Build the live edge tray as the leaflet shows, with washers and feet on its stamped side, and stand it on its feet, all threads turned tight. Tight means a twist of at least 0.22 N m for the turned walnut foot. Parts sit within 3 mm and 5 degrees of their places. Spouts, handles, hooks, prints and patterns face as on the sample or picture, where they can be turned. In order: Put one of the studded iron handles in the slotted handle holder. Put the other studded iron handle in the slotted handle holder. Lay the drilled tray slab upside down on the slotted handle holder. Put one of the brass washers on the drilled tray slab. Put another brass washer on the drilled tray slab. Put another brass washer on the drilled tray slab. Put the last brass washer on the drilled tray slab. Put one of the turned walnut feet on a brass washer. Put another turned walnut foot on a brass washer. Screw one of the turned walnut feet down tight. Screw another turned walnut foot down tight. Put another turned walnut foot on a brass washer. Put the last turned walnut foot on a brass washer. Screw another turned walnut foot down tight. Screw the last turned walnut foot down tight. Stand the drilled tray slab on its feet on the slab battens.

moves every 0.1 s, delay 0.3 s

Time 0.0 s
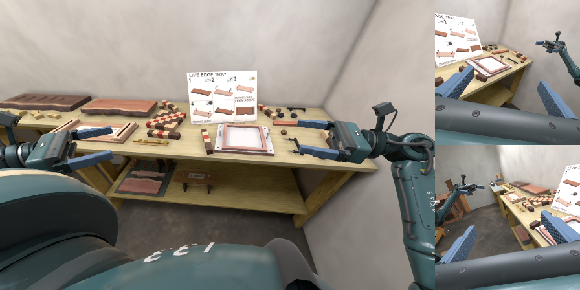C542 R558560328406507535535499594110e600596246 L434560321586510549550496413110e400596233

hold
R500497500 L500497500
R500490500e500491500 L500490500e500491500
R500482500e500482500 L500482500e500482500
R500477500e500478500 L500477500e499478501
R500476500e501478501 L500476500e498478501
R500477500e501479501 L500477500e499479501
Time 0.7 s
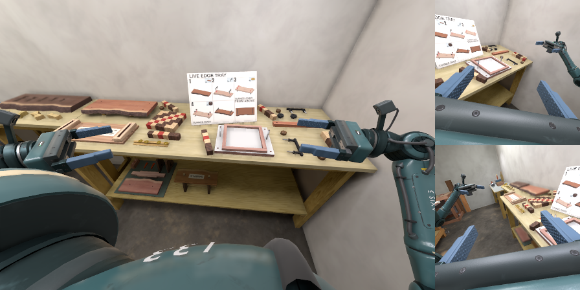C542 R558559328407507535535499594110e600597246 L434559320586510549550496413110e400597233

R500480500e500480500 L500480500e500480500
R500483500e499481499 L500483500e502481499
R500489500e498485497 L500489500e504484497
hold
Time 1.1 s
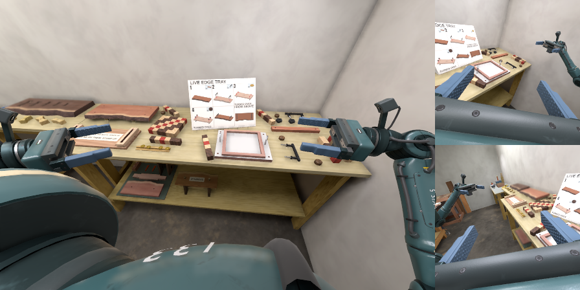C542 R558558328406507535535499594110e601596246 L434558321586510549550496413110e399597233

hold
hold
hold
hold
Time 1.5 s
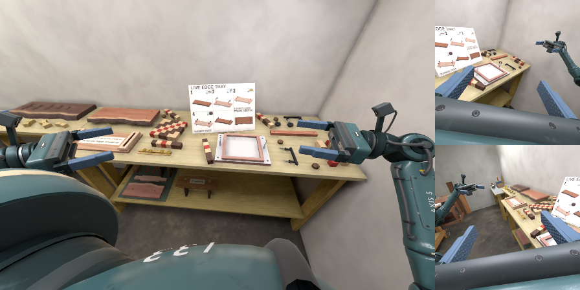C542 R558560328407507535535499594110e600596245 L434561321586510549550497413110e401596233

B502501497
B512503487
B527505471
B542507456
B551509447
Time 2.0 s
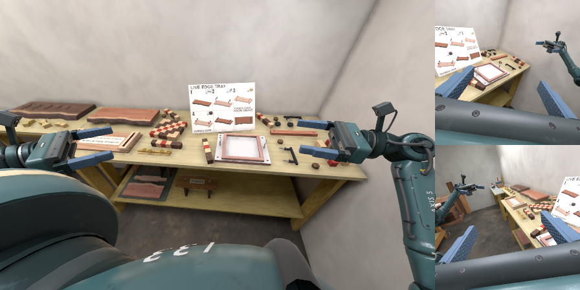C542 R558560328406507535535499594110e600596246 L434560321586510549550497413110e401596233

B553510444
B549509447
B541508456
B527505471
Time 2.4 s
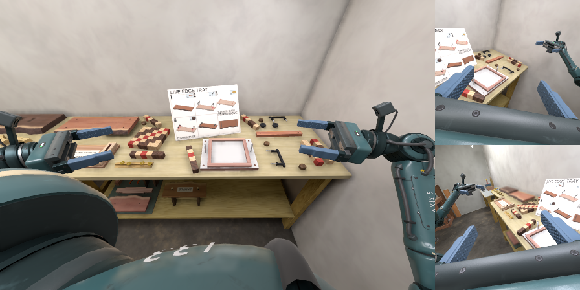C542 R558560328407507535535499594110e600596245 L434560320586510549550496413110e400596233

B511502487
hold
hold
hold
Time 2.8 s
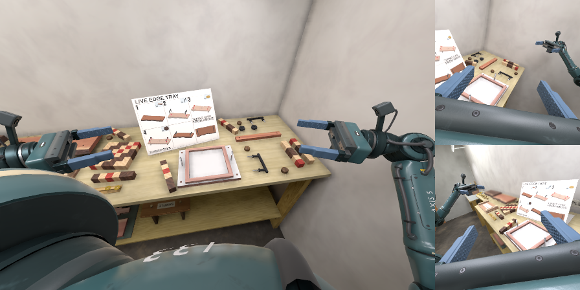C542 R558560328406507535535499594110e600596245 L434560320586510549550496413110e400596232

hold
hold
hold
hold
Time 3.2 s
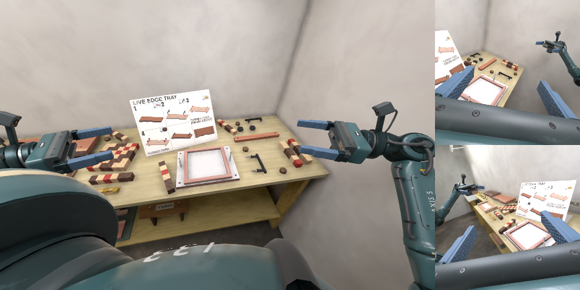C542 R558560328406507535535499594110e600596246 L434560321586510549550496413110e401596233

hold
L504502502497501497500
L509505504493502494500
L518511509488502491500
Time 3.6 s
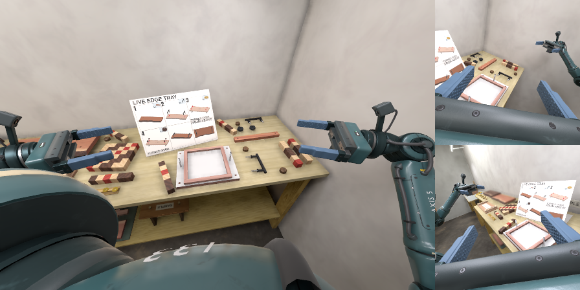C542 R558560328406507535535499594110e600596246 L434560321586510549550496413110e400596233

L527517513484503489500
L536523518481503489500
L543527522480502490500
L547530523479501492500
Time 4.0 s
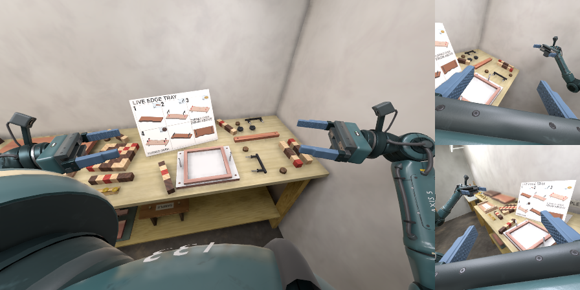C542 R558560328406507535535499594110e600596246 L439563323588508547547483413110e400596233

L548530524478500494500
L548530524478499496500
L548530524477498497500
L548528524476497498500
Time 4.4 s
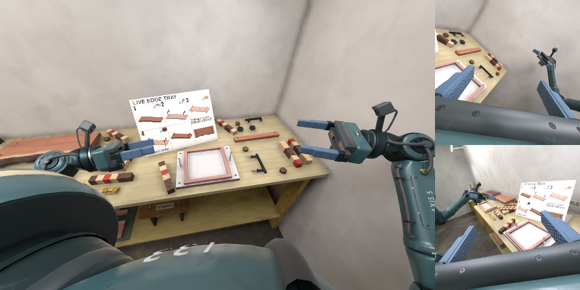C542 R558560328407507535535499594110e600596246 L457574332591507541539451422110e398596240

L549527525476495499500
L548527525475494500500
L548526524474493501500e510493559
L548525524473491501500e533516548
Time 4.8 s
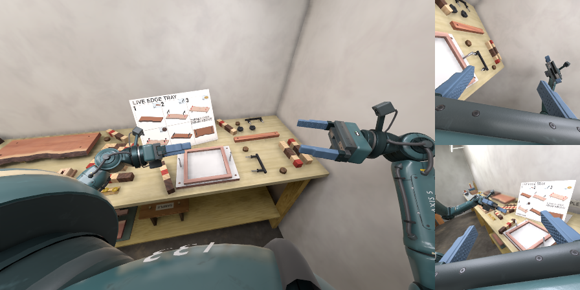C542 R558560328407507535535499594110e600596246 L478586343591515539536425445110e393593257

L551524524471489501500e551530540
L551524524470488502500
L550524524469486503500
L548523523468483504500
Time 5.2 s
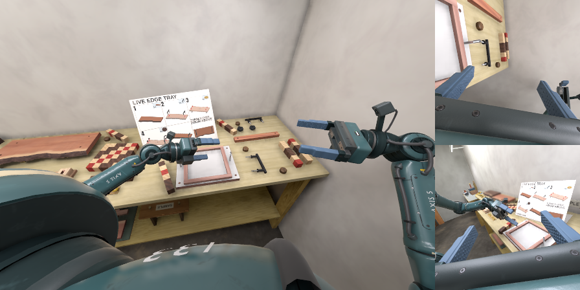C542 R558560328407507535535499594110e600596246 L500598353587531539540410482110e398592281

L545522521467481505500
L541521518468480506500
L536520516469479507500
L531519514470477507500
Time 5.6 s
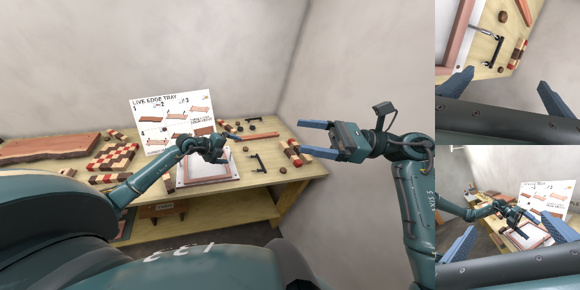C542 R558560328407507535535499594110e600596246 L522609364577552536541415533110e426603295

L526519511471476508500
L519518509473475509500
L513517506474474510500e539473516
L508515503477476509500e531472515
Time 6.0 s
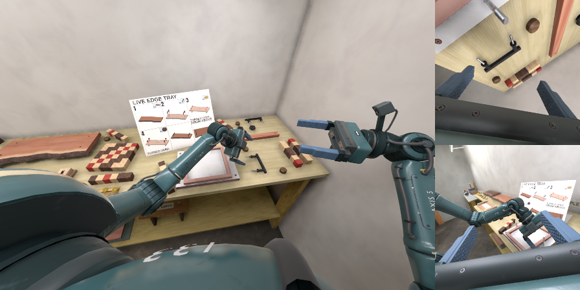C542 R558560328407507535535499594110e600596246 L538618371561574527529447580110e454600306

L505512502482479508500e523473514
L502508502487485506500e516479510
L500505501492491504500
L500503500496495502500
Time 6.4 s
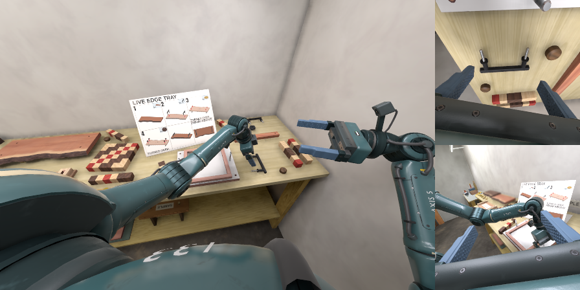C542 R558560328407507535535499594110e600596246 L545626373542590512501486599110e471589312

hold
hold
hold
L501504500
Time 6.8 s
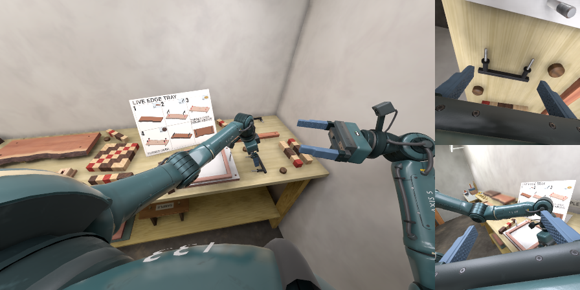C542 R558560328406507535535499594110e600596246 L546629373534594505485500599110e477582315

L501509500
L501515499
L501518499
L501516499
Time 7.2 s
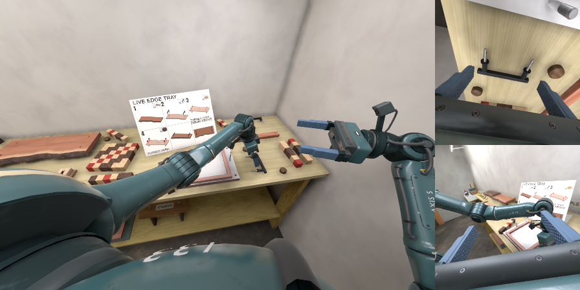C542 R558560328406507535535499594110e600596246 L547630373534594505485500599110e477582315

L501511499
L501505500
hold
hold
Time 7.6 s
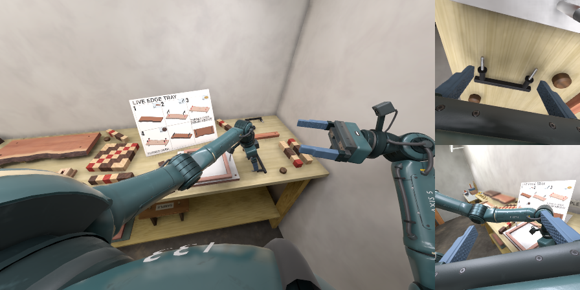C542 R558560328406507535535499594110e600596246 L547637373534594505485500599110e478583314

L499500500
hold
hold
L500501500
L500503500500501500500
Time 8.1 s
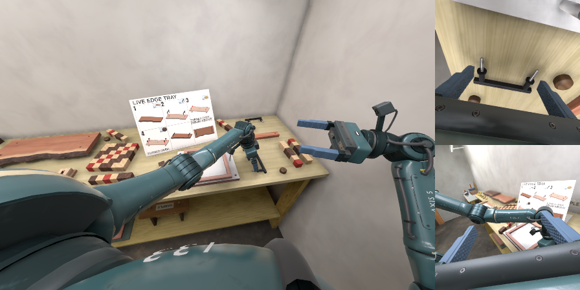C542 R558560328406507535535499594110e600596246 L547637373534594505485500599110e479583314

L500505500
L500507501
L500508501
L500509500
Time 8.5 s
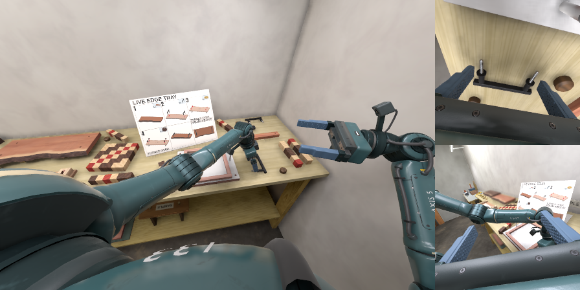C542 R558560328406507535535499594110e600596246 L547638373534594505485500599110e479583314

L500507500
L500505500
hold
hold
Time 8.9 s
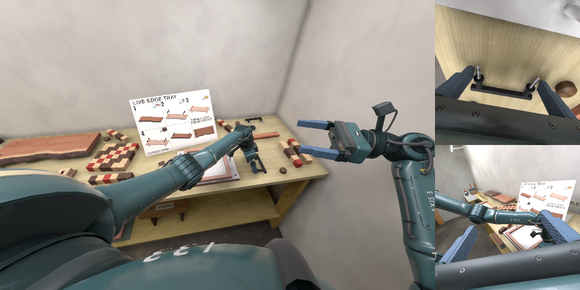C542 R558560328406507535535499594110e600596246 L547642373534594505486500599110e480583314

L500500500
hold
L500500500500500501482
hold
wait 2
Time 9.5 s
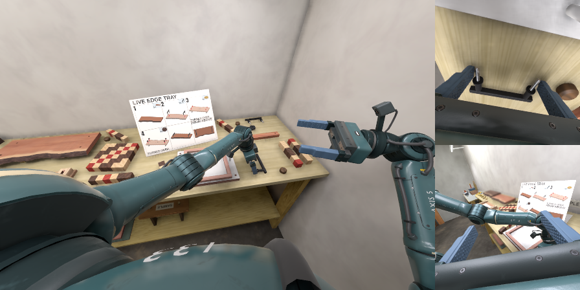C542 R558560328406507535535499594110e600596246 L547643373534594505486500599110e480583314

hold
hold
L500496500
L500490500
L500483499501503499500
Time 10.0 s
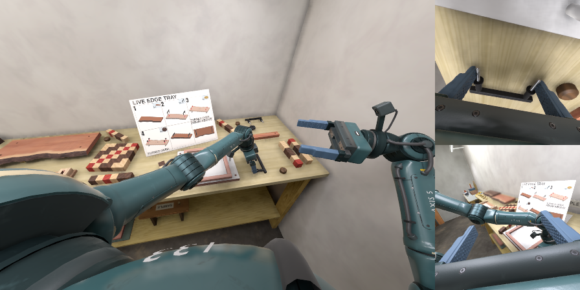C542 R558560328406507535535499594110e600596246 L547643373533594505486500599100e480582314

L500478499502507498500
L498475499504514497500
L498474498506521496500
L495478496507527495500
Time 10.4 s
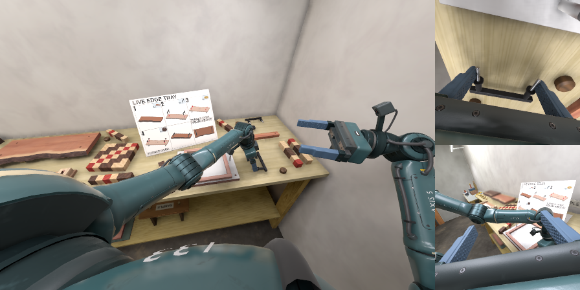C542 R558560328406507535535499594110e600596246 L547638373534594505489499599100e479583314

L493481494509531493500
L490483493511533492500
L487484492512534492500
L484486491513534491500e476509499
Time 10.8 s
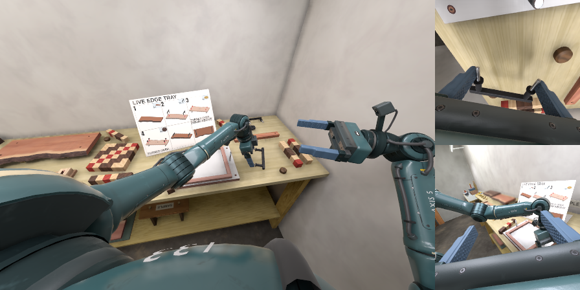C542 R558560328406507535535499594110e600596246 L545627372541591501523488597100e473584316

L482486490514533490500
L480486489515532490500
L479485489516532489500
L478485488517531488500
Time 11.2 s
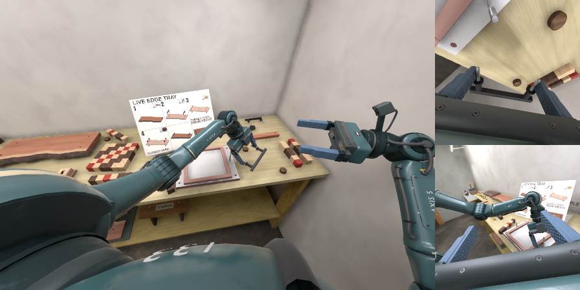C542 R558560328406507535535499594110e600596246 L539621368552585495564465569100e462587316

L476485487518530487500
L476485487518530487500
L476485487519529486500e475505491
L476485488520528485500e476506490
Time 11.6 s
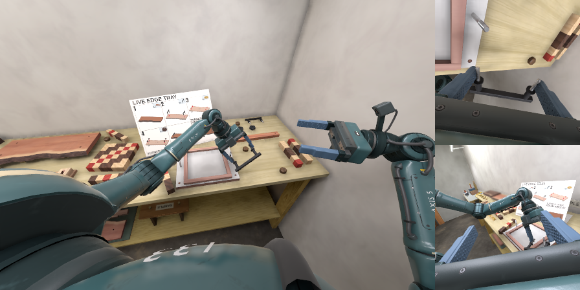C542 R558560328406507535535499594110e600596246 L529614363563577489577440521100e448591315

L476484488520527485500e477504490
L476484488521526484500e479503490
L478484488522524483500e481503490
L480485489522523482500e484504490
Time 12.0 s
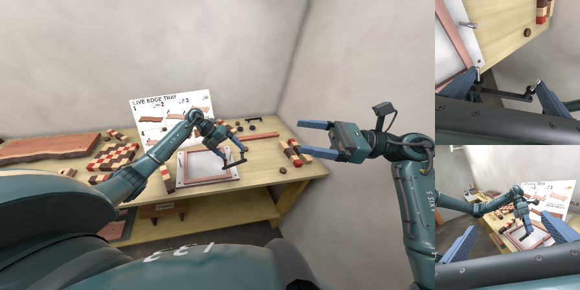C542 R558560328406507535535499594110e600596246 L518607357572567482560426469100e436593311

L481485490523523482500e487504491
L482487491524522481500e491504491
L485489492524520480500e494505491
L488491493525519480500e498506492
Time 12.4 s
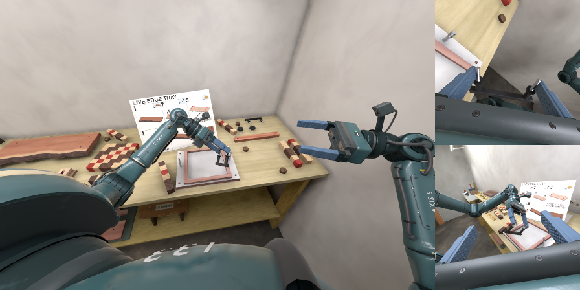C542 R558560328406507535535499594110e600596246 L508600352580554475522433429100e427595306

L490493495525517480500
L493495496522515481500
L495497497518512484500
L497499497513508488500
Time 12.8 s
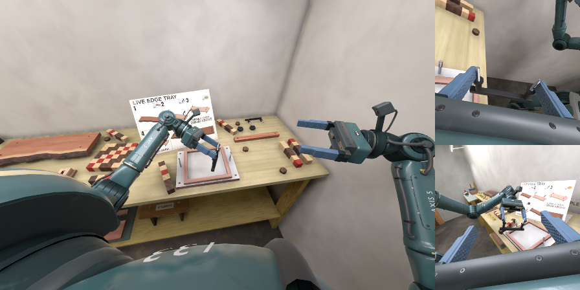C542 R558560328406507535535499594110e600596246 L501596349586539468481465408100e424597302

L499499498508505493500
L500500499504502497500
hold
hold
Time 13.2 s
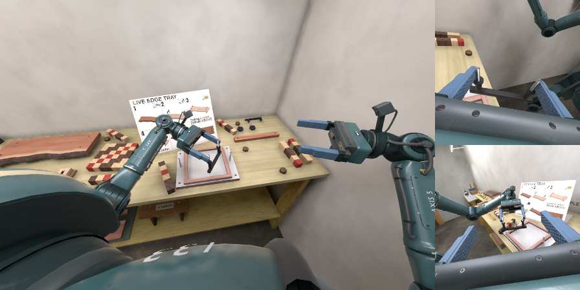C542 R558560328406507535535499594110e600596245 L499595348588529463463495407100e426599301

hold
B500500502
B501499507
B503498515
B506497524
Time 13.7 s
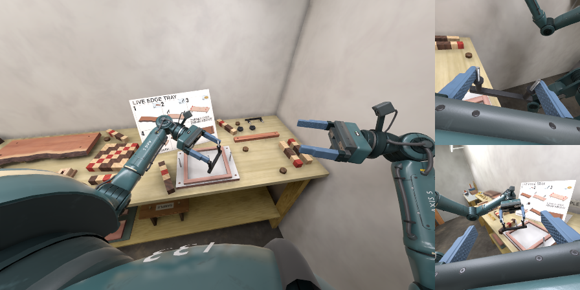C542 R558560328406507535535499594110e600596245 L499595348588528463462497408100e426599300

B508496532
B509495539
L500499500500501499500 B510494546
B512494552
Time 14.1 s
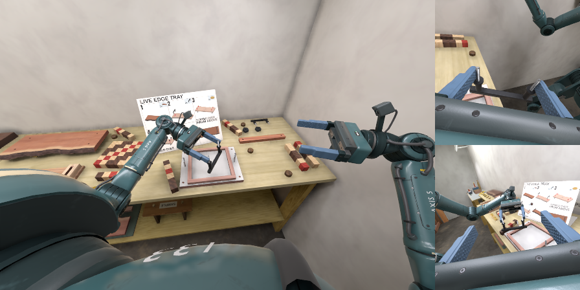C542 R558560328406507535535499594110e600596244 L499595348588528463462497408100e427599301

L500500500500500500500 B514494558
B515493564
B516492569
B517492572
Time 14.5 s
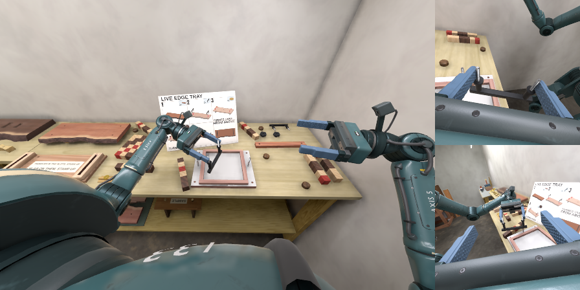C542 R558560328406507535535499594110e600596243 L499595348588528462461498408100e427599302

B518491576
B518491578
B519491580
B519491581
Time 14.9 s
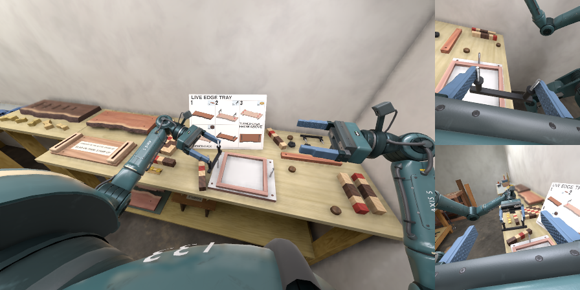C542 R558560328406507535535499594110e600596242 L499595348588528462461497408100e427599302

B519491582
B519492581
B518492578
B518491576
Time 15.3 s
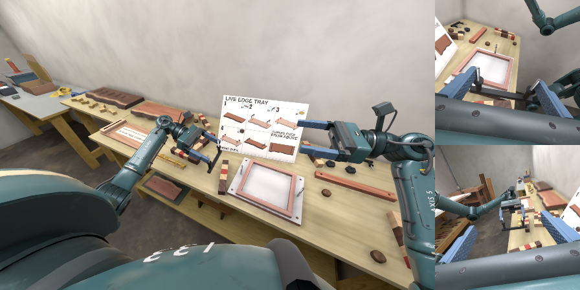C542 R558560328406507535535499594110e600596242 L499595348588528462461497408100e428599302

B517491573
B516492570
B515493565
B514493561
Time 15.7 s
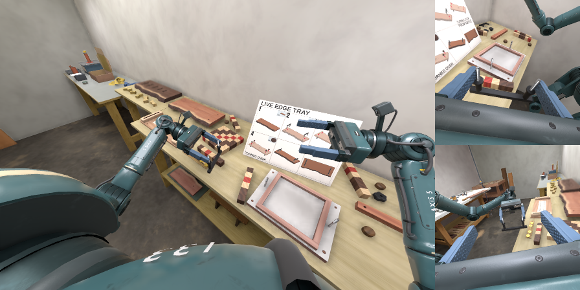C542 R558560328406507535535499594110e600596242 L499595348588528462461497408100e427599302

B513494554
B511495548
B510495541
B508496534
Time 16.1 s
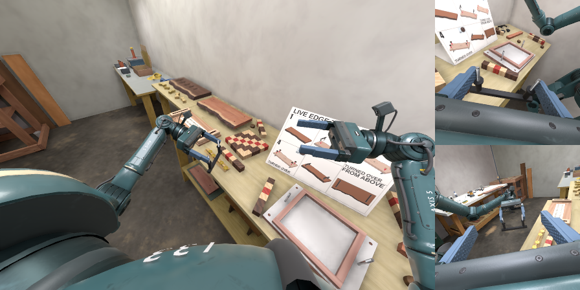C542 R558560328406507535535499594110e600596243 L499595348588528462461497408100e427599301

B506497527
B504498518
B502498510
hold
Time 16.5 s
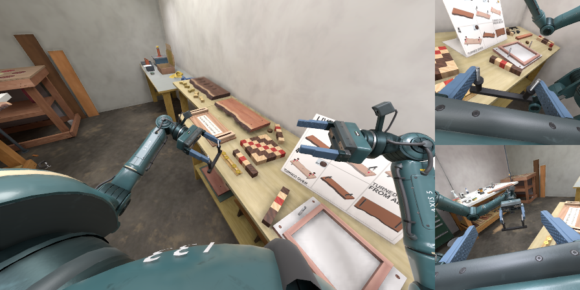C542 R558560328406507535535499594110e600596244 L499595348588528462461497408100e426599301

hold
hold
hold
R501500500497503499500
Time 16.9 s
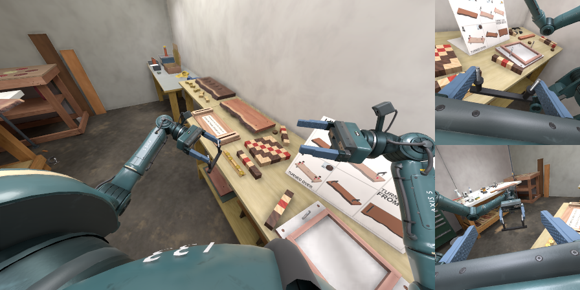C542 R558560328406507535535499594110e600596246 L499595348588528462461497408100e426599301

R503499499492507498500
R507498497487512497500
R512497495482517497500
R518494491477522498500
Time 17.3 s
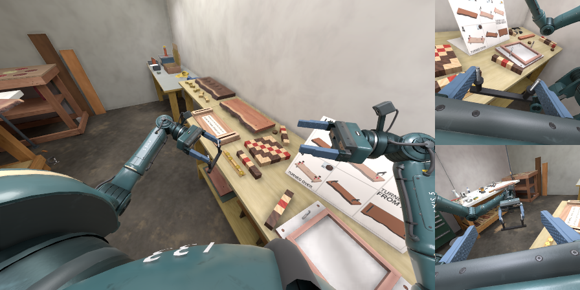C542 R558560328408509538538502593110e601596245 L499595348588528462461497408100e426599300

R523491487475525500500
R529489482475528503500e527482473
R534488478476529506500e524481472
R538488475477530509500
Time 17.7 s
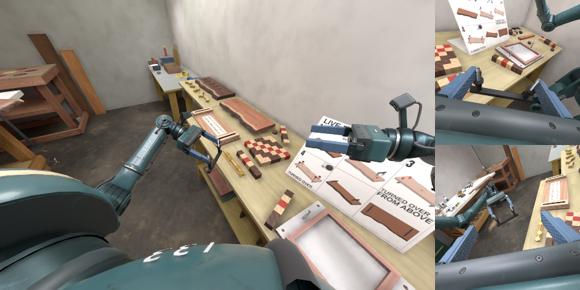C542 R564558325422527557562525574110e609592237 L499595348588528462461497408100e426599301

R540488473479530511500
R543490470481531513500
R546492469482531515500e513480463
R548496468483531516500e509484462
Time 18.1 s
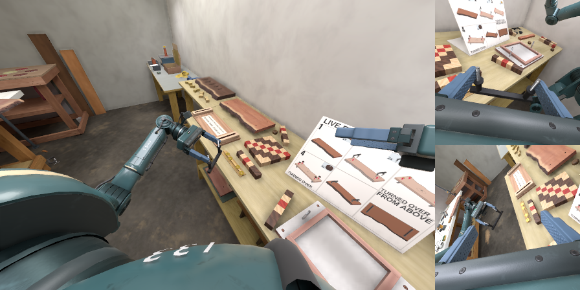C542 R579553315448543574581551527110e621583224 L499595348588528462461497408100e426599301

R549500467485531517500e504488463
R551504466486531518500e498498469
R552508466487530519500e494505476
R553513466489531520500e490513481
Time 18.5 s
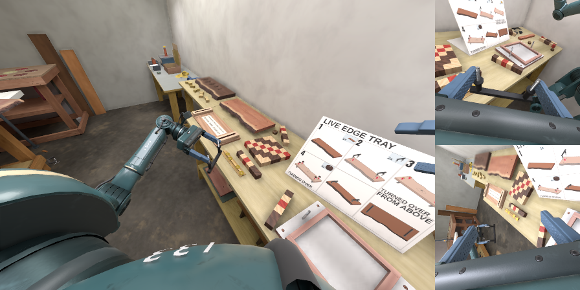C542 R600550300474555580568569474110e627574208 L499595348588528462461497408100e426599301

R552517467491530519500e488516486
R552521467491530519500e488516488
R551524467492530519500
R550527469494529518500
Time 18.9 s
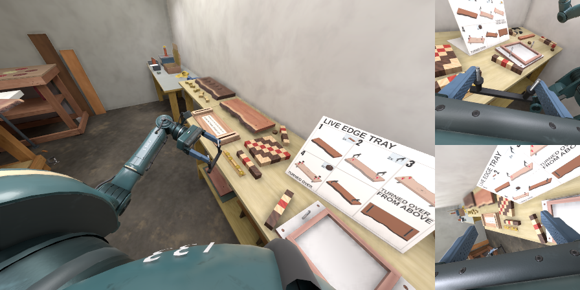C542 R622553286494563577526576440110e625576196 L499595348588528462461497408100e426599301

R550529470495529517500
R549532470496529517500
R548534471497529517500
R547536472497528516500
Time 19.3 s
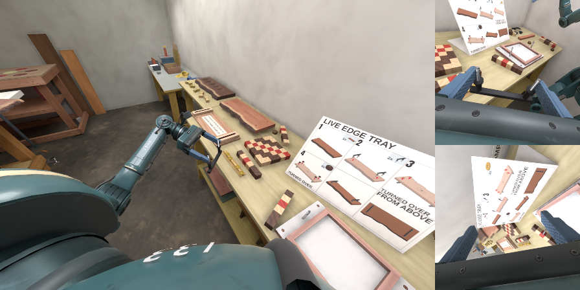C542 R644563272508571570476570433110e619583191 L499595348588528462461497408100e426599301

R547537473498528515500
R546539473499529515500
R544540473500530515500
R543541474500530514500
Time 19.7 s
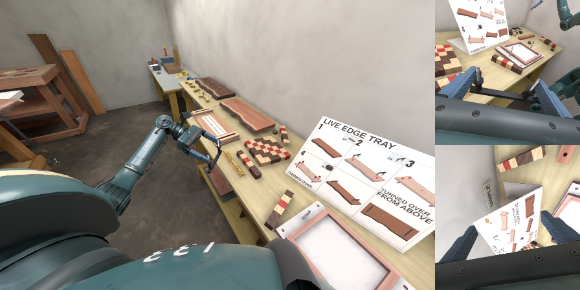C542 R665577259519577561434556450110e615587188 L499595348588528462461497408100e426599301

R543542475501531514500
R541543476502532513500
R539544477503533512500
R536543479503534512500
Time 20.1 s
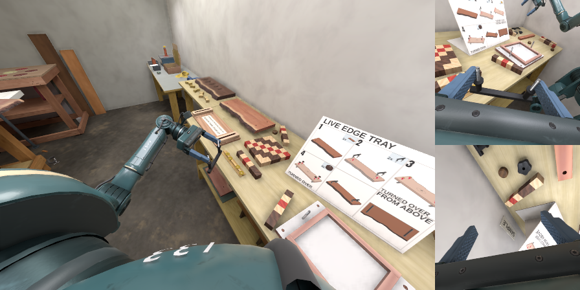C542 R685593248527581552409539486110e614588188 L499595348588528462461497408100e426599301

R533542480504535512500e503503518
R529541483506537510500
R524538486506536509500
R517533489506533508500
